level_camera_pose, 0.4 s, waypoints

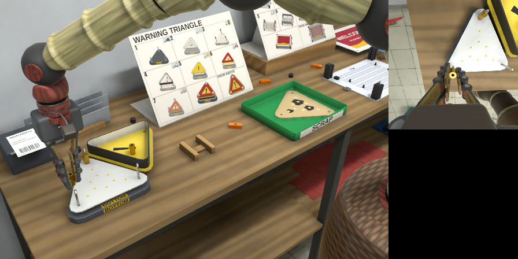R -290 592 705, 0 100 0, 81 0 59, 13. Base. Camera 709, -1 55 83, 100 1 0
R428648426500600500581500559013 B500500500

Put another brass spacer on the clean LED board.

R429649424500600500581500559000
